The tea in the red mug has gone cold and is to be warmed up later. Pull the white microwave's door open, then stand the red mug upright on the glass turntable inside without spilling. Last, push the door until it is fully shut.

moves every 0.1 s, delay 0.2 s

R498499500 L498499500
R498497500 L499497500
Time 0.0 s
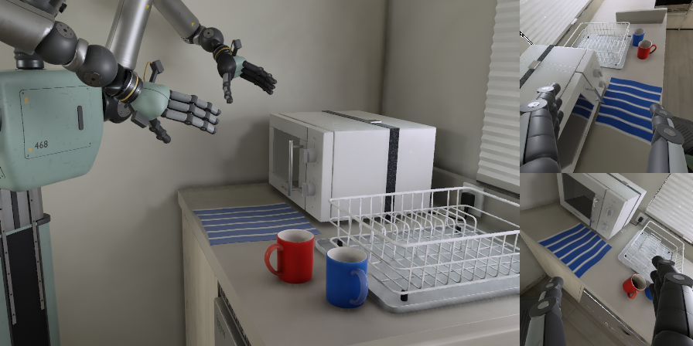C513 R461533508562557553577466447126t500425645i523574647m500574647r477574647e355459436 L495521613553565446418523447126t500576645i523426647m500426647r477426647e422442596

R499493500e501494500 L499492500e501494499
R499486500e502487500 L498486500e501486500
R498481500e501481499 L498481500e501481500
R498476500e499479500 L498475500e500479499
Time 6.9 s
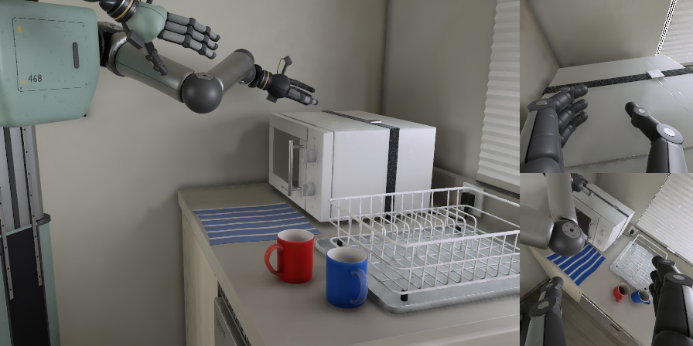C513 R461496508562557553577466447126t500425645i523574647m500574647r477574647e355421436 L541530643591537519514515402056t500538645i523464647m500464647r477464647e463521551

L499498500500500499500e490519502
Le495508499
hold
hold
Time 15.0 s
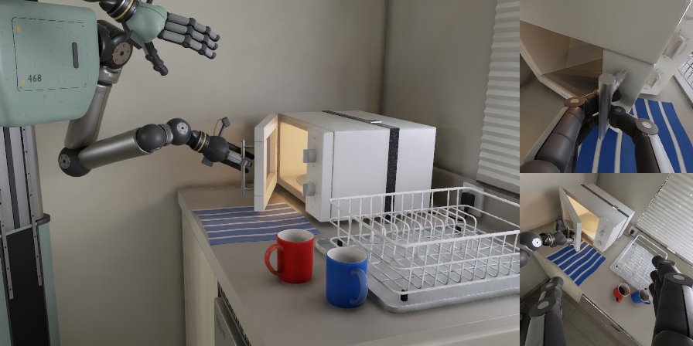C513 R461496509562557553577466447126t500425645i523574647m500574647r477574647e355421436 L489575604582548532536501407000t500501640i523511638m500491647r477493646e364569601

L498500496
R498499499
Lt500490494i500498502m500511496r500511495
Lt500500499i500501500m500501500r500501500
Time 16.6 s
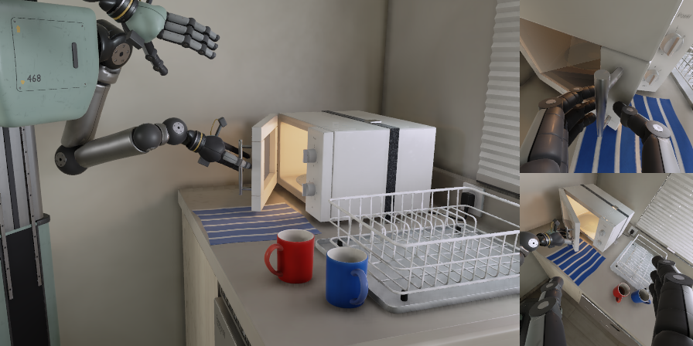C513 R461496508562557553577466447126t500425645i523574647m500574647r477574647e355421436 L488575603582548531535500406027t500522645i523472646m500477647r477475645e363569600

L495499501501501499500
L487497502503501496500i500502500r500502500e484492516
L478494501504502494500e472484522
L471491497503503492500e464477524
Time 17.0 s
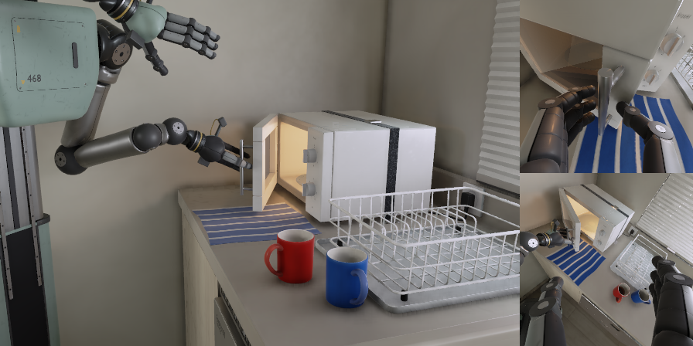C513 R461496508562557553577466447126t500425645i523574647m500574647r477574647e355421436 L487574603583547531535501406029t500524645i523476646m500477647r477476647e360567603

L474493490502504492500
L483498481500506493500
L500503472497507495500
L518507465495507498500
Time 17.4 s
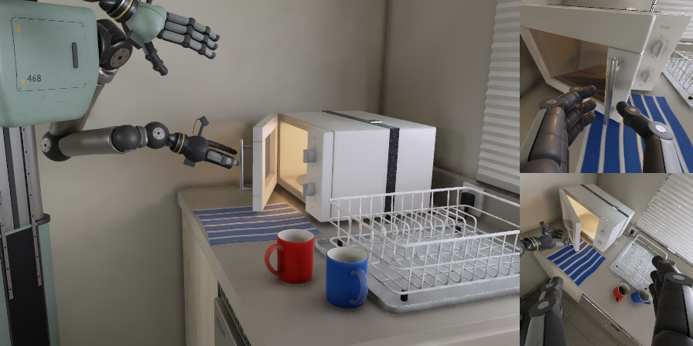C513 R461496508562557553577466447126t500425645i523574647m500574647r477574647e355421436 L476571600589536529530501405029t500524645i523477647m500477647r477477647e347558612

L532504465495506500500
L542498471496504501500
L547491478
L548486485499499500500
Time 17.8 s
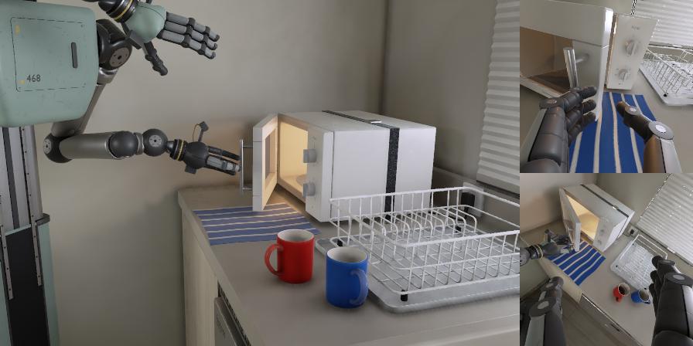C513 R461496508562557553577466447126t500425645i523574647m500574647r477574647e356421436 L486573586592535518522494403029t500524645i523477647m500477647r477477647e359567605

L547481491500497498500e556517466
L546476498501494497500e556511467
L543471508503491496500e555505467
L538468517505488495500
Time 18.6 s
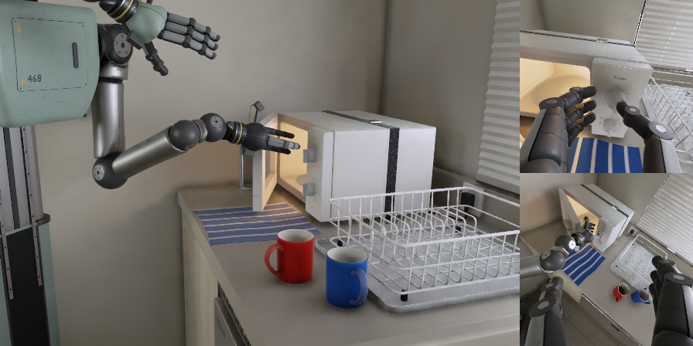C513 R461496508562557553577466447126t500425645i523574647m500574647r477574647e355421436 L524555587589524540541500409029t500524645i523477647m500477647r477477647e402574579

L486500509506492497500
L476507503505495498500
L469513501503500500500e470503512
L465519501501505503500e462503522
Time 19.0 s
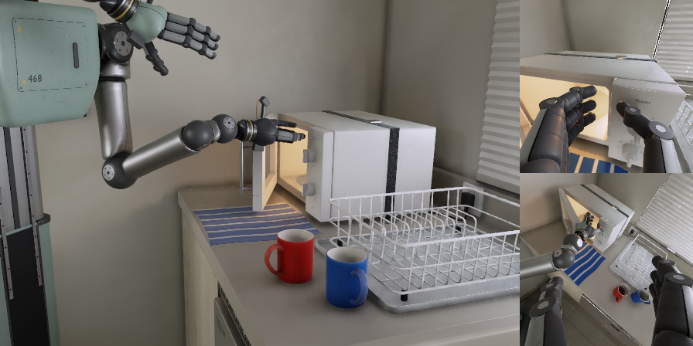C513 R461496508562557553577466447126t500425645i523574647m500574647r477574647e355421436 L523553595583515554553508416029t500524645i523477647m500477647r477477647e400574579

L464522503498508505500
L465523504496508507500
L466522506495506508500
L467522508495505508500
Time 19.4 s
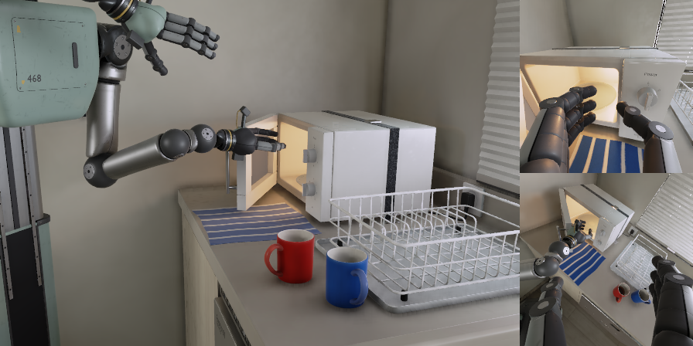C513 R461496508562557553577466447126t500425645i523574647m500574647r477574647e355421436 L507561595586520547546510412029t500524645i523477647m500477647r477477647e381574589

L467522510496504508500
L466522513497504509500
L467521515497503509500e469487525
L468520518497501509500e474487523
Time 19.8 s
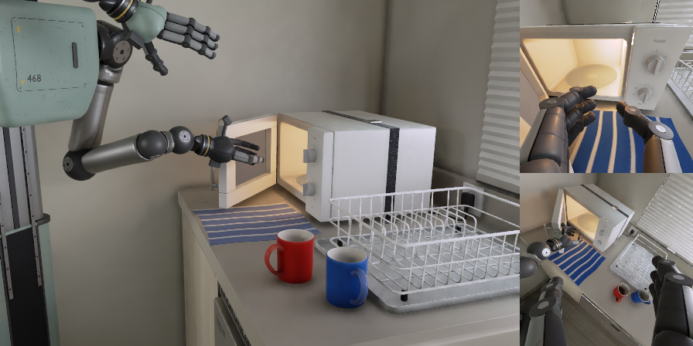C513 R461496508562557553577466447126t500425645i523574647m500574647r477574647e355421436 L493571599586534539538509408029t500524645i523477647m500477647r477477647e365570599

L470519520498500509500
L473517520499499509500
L477515519500499508500
L480514519501498507500
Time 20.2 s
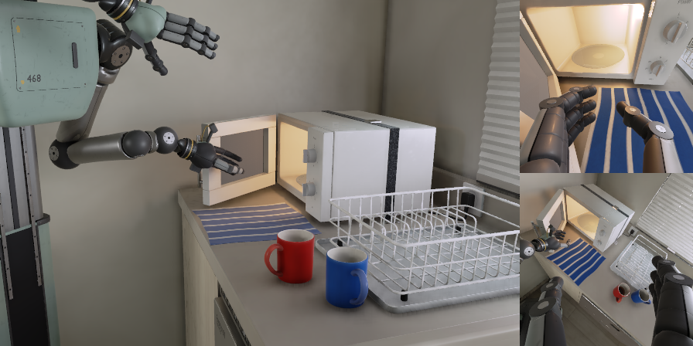C513 R461496508562557553577466447126t500425645i523574647m500574647r477574647e355422436 L479580606581546536535511407029t500524645i523477647m500477647r477477647e354564608

L483512519501498507500
L484511518501499506500
L485509518502499505500
L487508517502499505500
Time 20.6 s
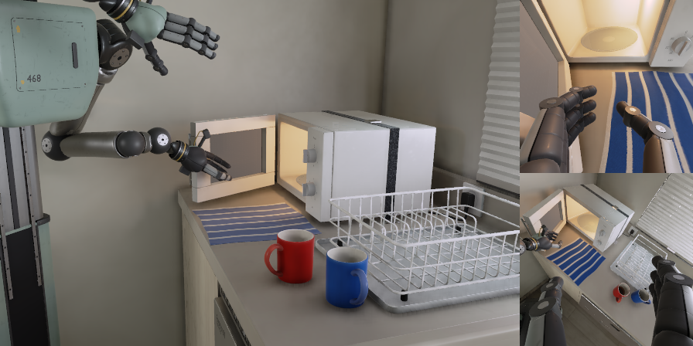C513 R461496508562557553577466447126t500425645i523574647m500574647r477574647e355422436 L471586614575554539536516408029t500524645i523477647m500477647r477477647e348559613

L489506515501500505500
L488506515502500505500
L489505515502500505500
L490504514502500505500e497493512
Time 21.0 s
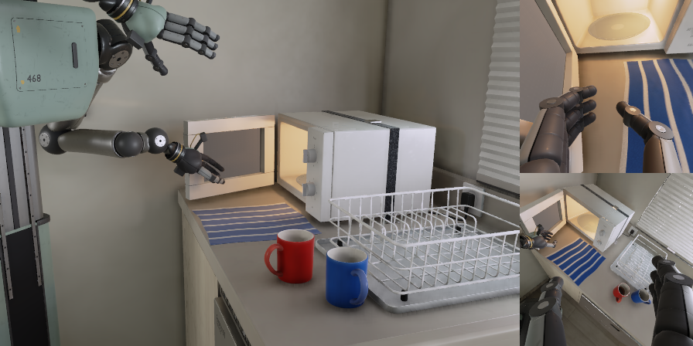C513 R461496508562557553577466447126t500425645i523574647m500574647r477574647e355422436 L465589622570559541535521409029t500524645i523477647m500477647r477478647e345555618

L492503510
L496501505
hold
hold
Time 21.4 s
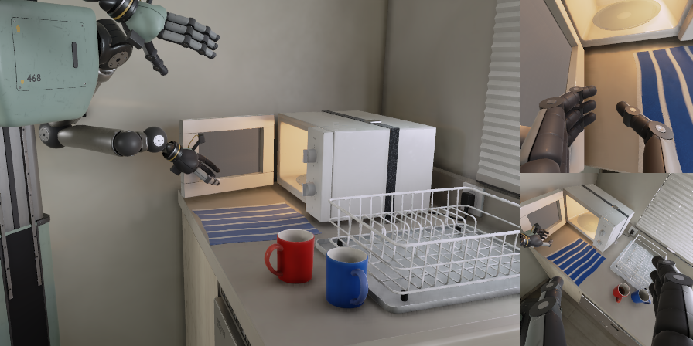C513 R461496508562557553577466447126t500425645i523574647m500574647r477574647e356421436 L461591627567561542534525409029t500524645i523477647m500477647r477477647e344552622

L499500500
L501501497499501501500t500504500i500497500m500497500r500497500
L506502491498502501500t500507500i500494500m500493500r500493500
L514504482496505501500t500510500i500490500m500490500r500490500
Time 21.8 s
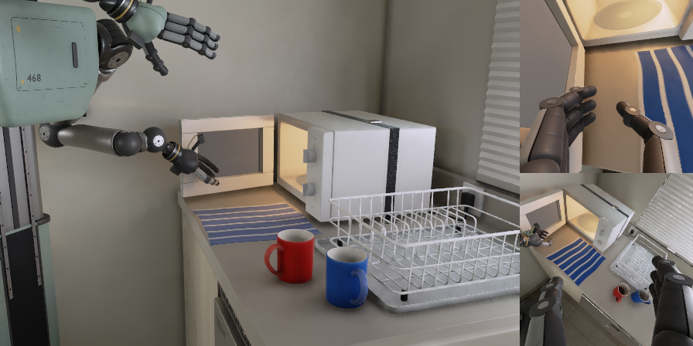C513 R461496508562557553577466447126t500425645i523574647m500574647r477574647e356421436 L461591626567562542534525409029t500524645i523477647m500477647r477477647e344553622

L521506471493508502500t500511500i500489500m500489500r500489500
L526507464493511502500t500512500i500488500m500489500r500488500
L529506460493513502500t500513500i500488500m500489500r500488500
L529505458494513503500t500513500i500488500m500488500r500488500e532514511
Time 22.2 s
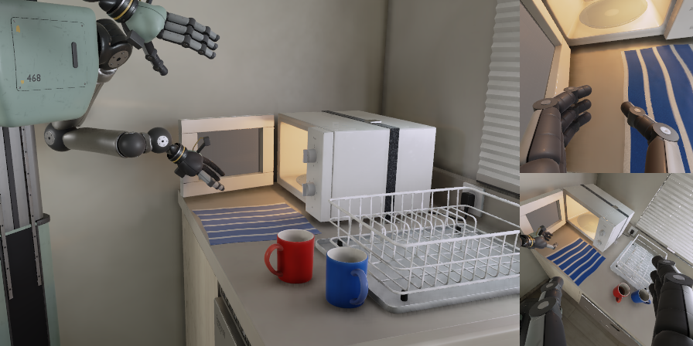C513 R461496508562557553577466447126t500425645i523574647m500574647r477574647e356421436 L469594616569566531525519405050t500534645i523467647m500466647r477467647e352558622

L528504457495514503500t500513500i500488500m500488500r500488500e534513510
L527504455496515502500t500513500i500489500m500488500r500488500e533511509
L525503454497515502500t500513500i500489500m500488500r500488500e531510506
L524501454497516501500t500512500i500489500m500488500r500489500e528510500
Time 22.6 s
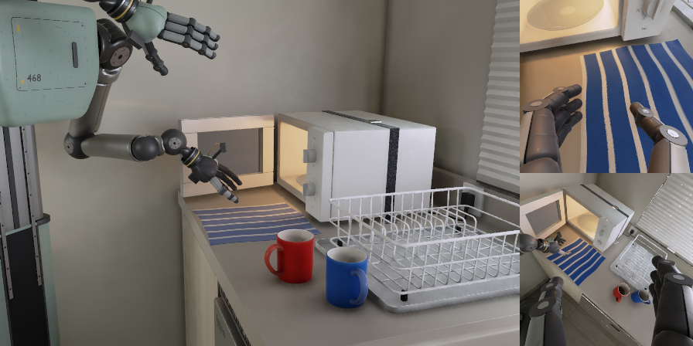C513 R461496508562557553577466447126t500425645i523574647m500574647r477574647e356421436 L482597597570571511504512401078t500548645i523452647m500452647r477452647e366564626

L523501454497516500500t500513499i500488499m500489499r500489499e525510494
L522501454498516499500t500511499i500489499m500489499r500489499e522510487
L521500452498517498500t500509500e521510481
L520500451497518497500t500505500i500496500m500496500r500496500e520510478
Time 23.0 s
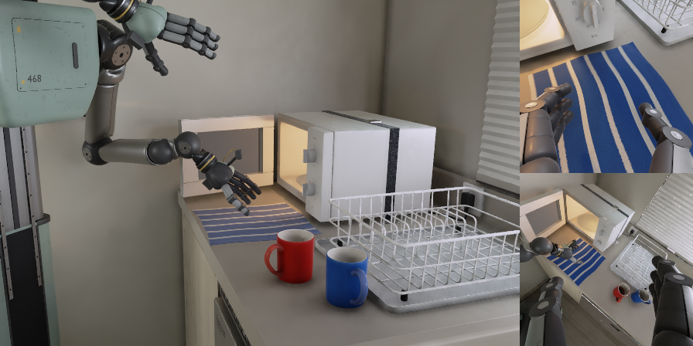C513 R461496508562557553577466447126t500425645i523574647m500574647r477574647e355421436 L493598576569572493481508402106t500562645i523438647m500438647r477438647e378569623

L519500453496518496500e521509479
L518500456495519496500
L516499460495519496500
L514499463495518496500
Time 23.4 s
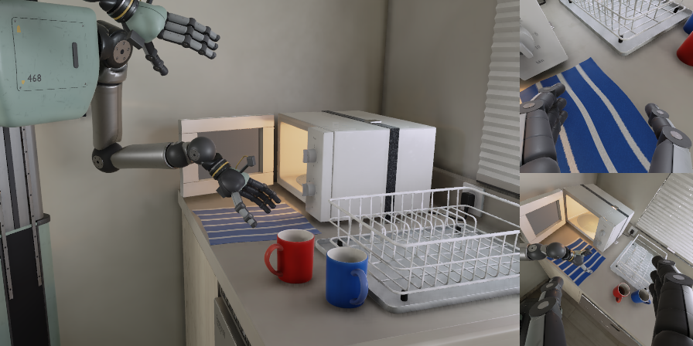C513 R461496508562557553577466447126t500425645i523574647m500574647r477574647e355421436 L503599555568568472457506410118t500569645i523433646m500432647r477432646e388572615

L512499466494518495500
L511499470493518496500
L510498473493517496500
L510497475492517496500
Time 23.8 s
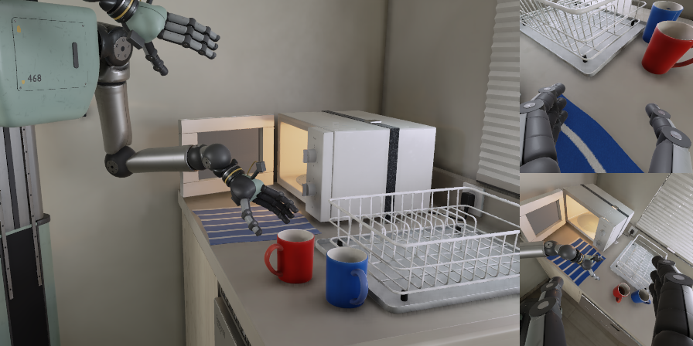C513 R461496508562557553577466447126t500425645i523574647m500574647r477574647e355421436 L510599539561560449434503425119t500569645i523433646m500433647r477433647e400573611

L508498477492517497500
L508498480492517497500
L507497482492517497500
L507496484492517498500
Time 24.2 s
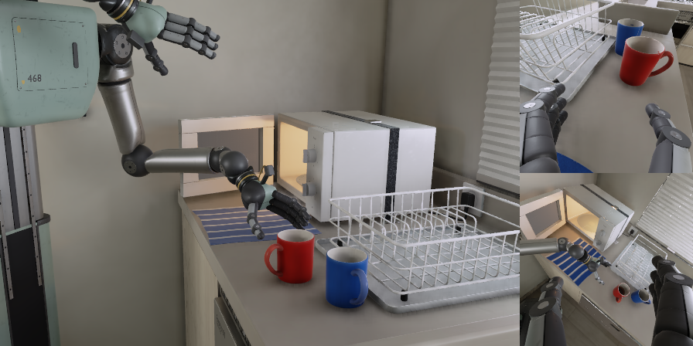C513 R461496508562557553577466447126t500425645i523574647m500574647r477574647e355421436 L514598527549550429417500444119t500569645i523433646m500433647r477433647e414572610

L505495487492517498500
L504493490493517498500
L502493492494517497500
L500493496495517497500
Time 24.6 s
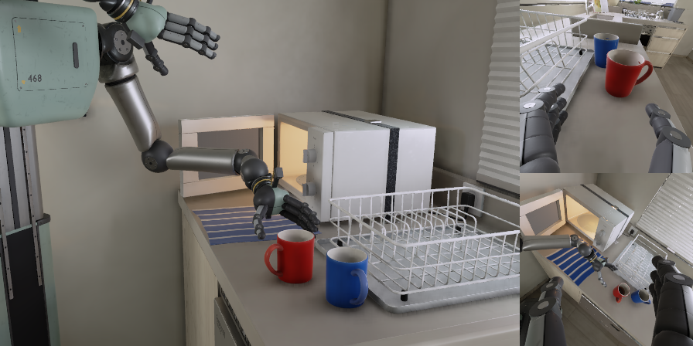C513 R461496508562557553577466447126t500425645i523574647m500574647r477574647e355421436 L517597520529539413406497467119t500569645i523433646m500433647r477433647e430567610

L499492501495516498500
L500490504496514498500
L499492505498510498500
L499494504499506499500e517487503
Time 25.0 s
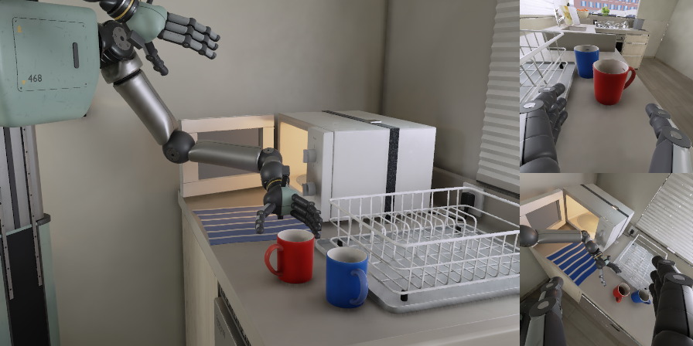C513 R461496508562557553577466447126t500425645i523574647m500574647r477574647e355421436 L517594518508531405400499491119t500569645i523433646m500433647r477433647e445558609

hold
L498498501
hold
hold
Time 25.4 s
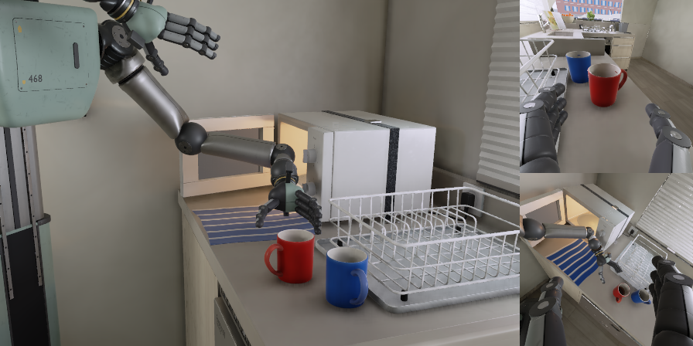C513 R461496508562557553577466447126t500425645i523574647m500574647r477574647e355421436 L517592520501529404400500499119t500569645i523433646m500433647r477433647e449555611

hold
hold
L499499499
hold
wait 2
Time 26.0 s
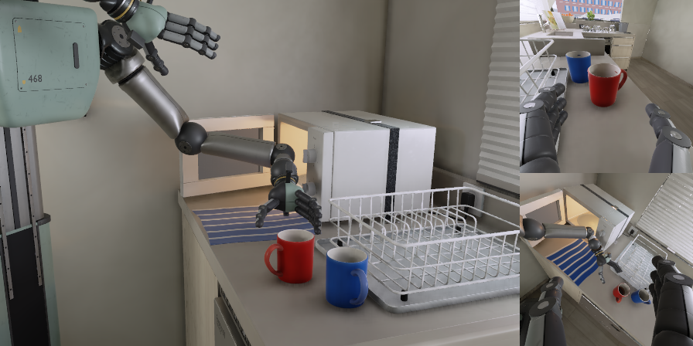C513 R461496508562557553577466447126t500425645i523574647m500574647r477574647e355421436 L517592519501529404400500499119t500569645i523433646m500433647r477433647e449555610

L500502492499500500500t500496500i500504500m500503500r500504500e504496497
L502506484498499500500t500495501i500502501m500502501r500502501e507495493
L503509479498499500500t500484503i500508502m500508502r500508502
L502510475497499500500t500499500i500502500m500502500r500502500
L502510472t500495501i500503500m500502500r500503500
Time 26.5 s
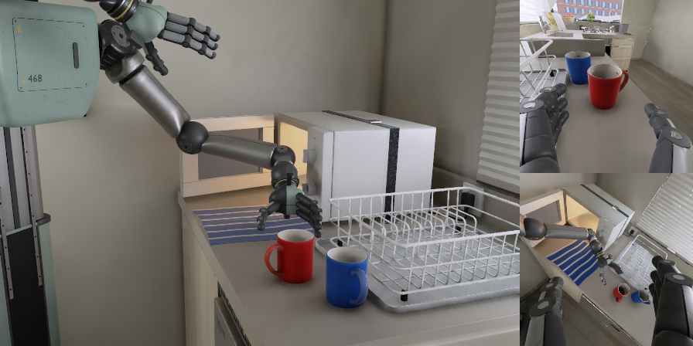C513 R461496508562557553577466447126t500425645i523574647m500574647r477574647e355421436 L518594515501527404400500498113t500565645i523435647m500435647r477435647e451554607

L501509471498499499500t500485501i500508501m500508501r500508501
L501507471497499499500t500503499i500498499m500498499r500498499
L499507472t500507498i500497499m500498499r500497499
L499505476499499500500
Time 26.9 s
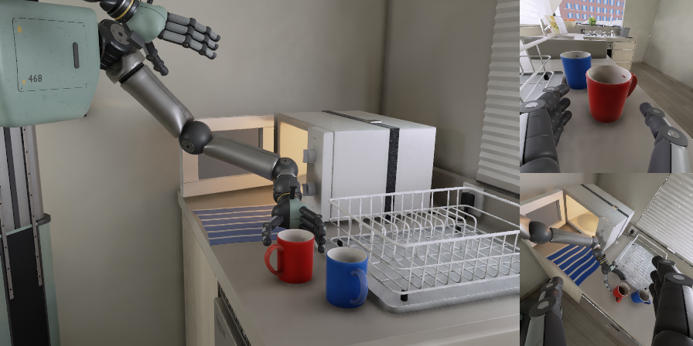C513 R461496508562557553577466447126t500425645i523574647m500574647r477574647e355421436 L519599502502523403400500498096t500555647i523442648m500441648r477442648e455552596

L499503480
L499501490499500500500
hold
hold
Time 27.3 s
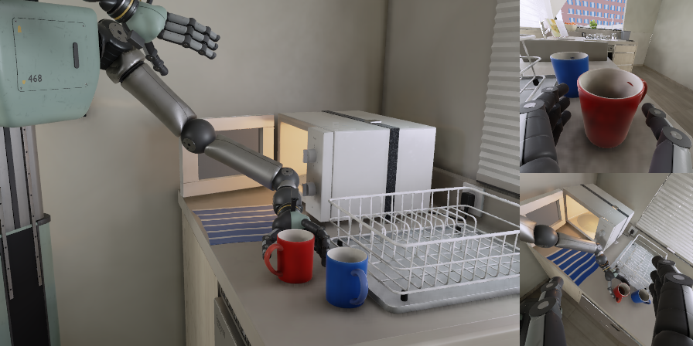C513 R461496508562557553577466447126t500425645i523574647m500574647r477574647e355421436 L519601492503521402400500497109t500564645i523437647m500437647r477437647e458549589

hold
hold
hold
hold
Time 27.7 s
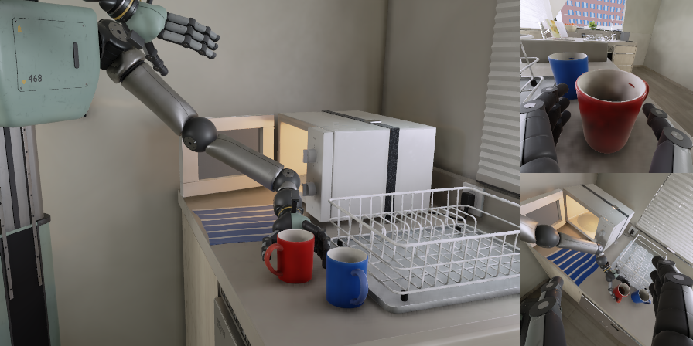C513 R461496508562557553577466447126t500425645i523574647m500574647r477574647e355421436 L519601492503521402400500497110t500565645i523437647m500437647r477437647e458549589

L498498501
hold
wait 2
Lt500496500i500503500m500503500r500503500
Lt500492500i500507500m500506500r500506500
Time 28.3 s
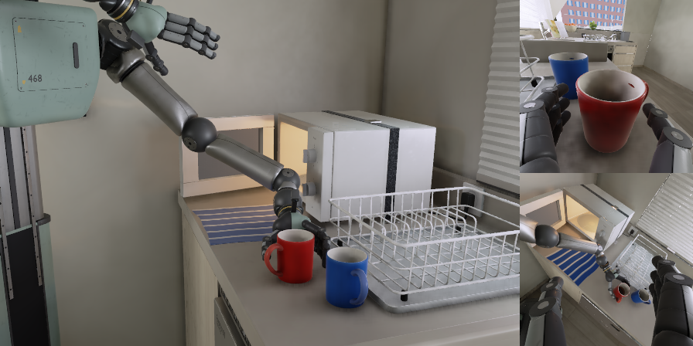C513 R461496508562557553577466447126t500425645i523574647m500574647r477574647e355421436 L519601493503521402400500497108t500564645i523438647m500438647r477438647e458549589

L498498500t500490500i500510500m500509500r500509500
Lt500490500i500511500m500511500r500511500
Li500511500m500511500r500512500
Lt500494500i500511500m500511500r500512500
Lt500494500i500511500m500511500r500511500
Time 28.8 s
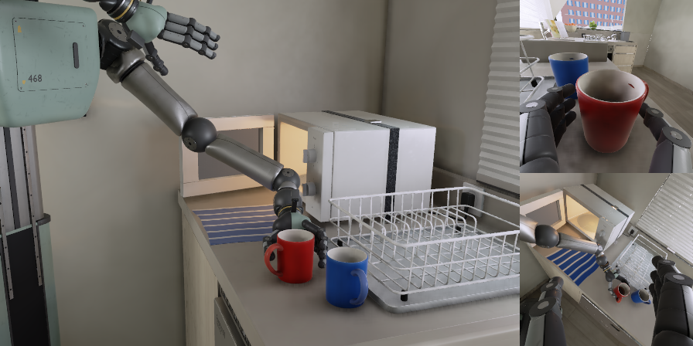C513 R461496508562557553577466447126t500425645i523574647m500574647r477574647e355421436 L519601492503521402400500497086t500554645i523450647m500450647r477450647e458549589

Lt500493500i500511500m500512500r500511500
Lt500492500i500505500m500505500r500505500
Lt500497500i500502500m500502500r500502500
Lt500482499i500509499m500508499r500508499
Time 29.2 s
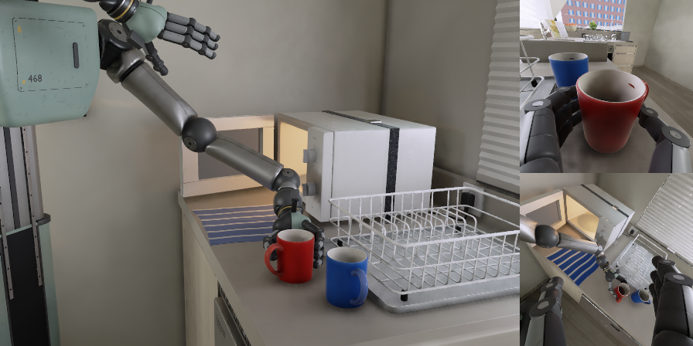C513 R461496508562557553577466447126t500425645i523574647m500574647r477574647e355421436 L519601492503521402400500497073t500551645i523459647m500459647r477460647e458549589

Lt500468496i500516498m500515498r500516498
L498495499t500464493i500519497m500518497r500518497
L498490498t500463492i500522496m500521496r500522496
L498481497m500522496
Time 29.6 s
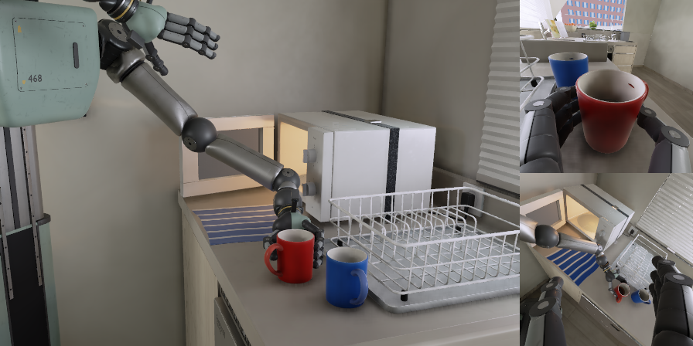C513 R461496508562557553577466447126t500425645i523574647m500574647r477574647e355421436 L519601492503521402400500497071t500548645i523460647m500460647r477460647e457549589

L497474498
L497472504500498500500
L497475511500496500500
L497480520499492500500
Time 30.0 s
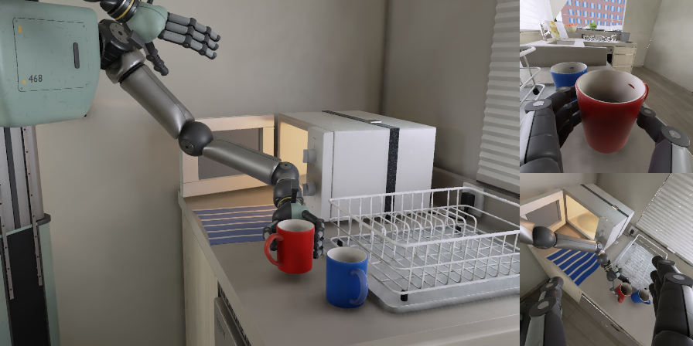C513 R461496508562557553577466447126t500425645i523574647m500574647r477574647e355421436 L519592492504521402400500496070t500548645i523460646m500460647r477460647e452554593

L497486528499489499500
L496491536499486499500
L495493542499485500500
L494495543499484500500
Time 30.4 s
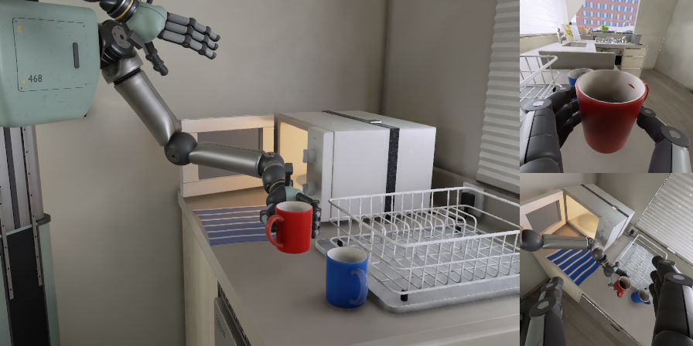C513 R461496508562557553577466447126t500425645i523574647m500574647r477574647e355421436 L519586504520521404402500479070t500548645i523460646m500460647r477460647e438564604

L493496544499484500500
L492497543499484500500
L493498544500484500500
L492499544500484500500
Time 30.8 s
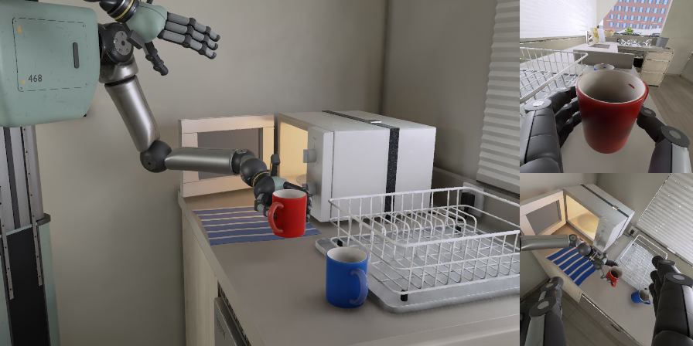C513 R461496508562557553577466447126t500425645i523574647m500574647r477574647e355421436 L517585524543521412410500456070t500548645i523460646m500460647r477460647e417570613

L492499543499484499500
L491499544499484499500
L491499544499484500500
L492499544499484500500
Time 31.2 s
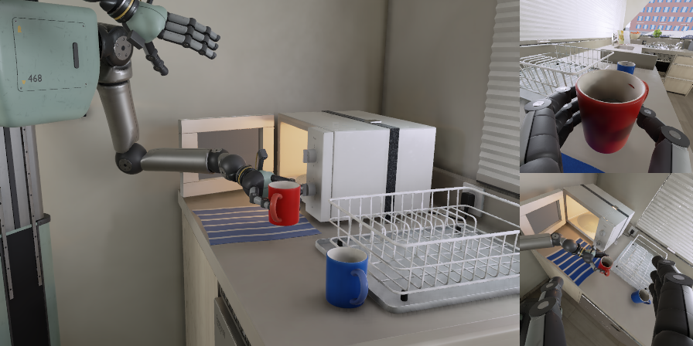C513 R461496508562557553577466447126t500425645i523574647m500574647r477574647e355421436 L515585545563521425424500435070t500548645i523460646m500460647r477460647e397572617

L492498544500484500500
L492498542500484500500
L492499541500484500500
L493499542500483499500
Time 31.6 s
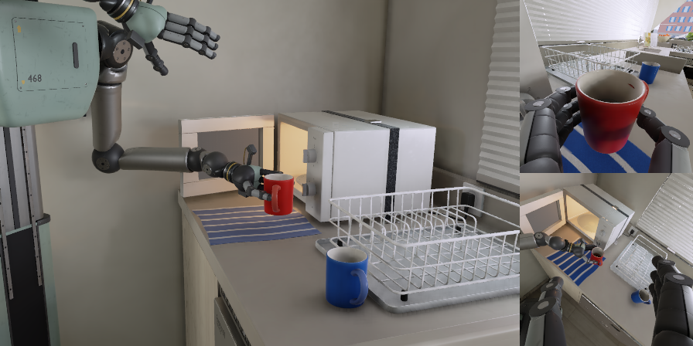C513 R461496508562557553577466447126t500425645i523574647m500574647r477574647e355421436 L512585565580521443442500419070t500548645i523460646m500460647r477460647e381571616

L493498541499483499500
L493499541499484500500
L494499541499484500500
L496498540500484500500
